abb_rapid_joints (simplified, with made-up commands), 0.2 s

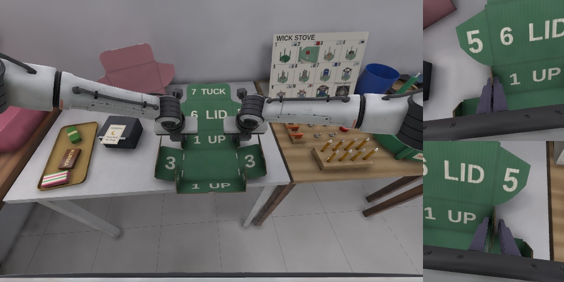R joints 81 24 -106 86 58 -61 74, 582 -103 40, 41 1 -91, 2 -100 0, 24. L joints 94 19 -125 88 65 -51 85, 580 110 43, 42 2 -91, 3 -100 -1, 2. Torso joints 387. Base. Head 0 52. Camera 145 0 569, 62 0 -78, 0 -100 0
T_ROB_R: MoveAbsJ [80.7,23.9,-105.5,85.8,57.6,-61.3,73.5], v10, fine, tool0;
T_ROB_R: g_MoveTo 24.0;
T_ROB_L: MoveAbsJ [93.9,19.1,-124.8,87.7,65.4,-51.0,85.5], v10, fine, tool0;
T_ROB_L: g_MoveTo 2.0;
Set_torso [386.8];
Set_base [0.0,0.0,0.0];
Set_head [-0.1,51.6];

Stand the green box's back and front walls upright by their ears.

T_ROB_R: MoveAbsJ [81.5,23.4,-102.8,83.3,65.9,-64.9,67.2], v80, fine, tool0;
T_ROB_L: MoveAbsJ [90.7,22.1,-124.2,97.8,42.0,-56.7,102.7], v300, fine, tool0;
T_ROB_L: g_MoveTo 0.0;
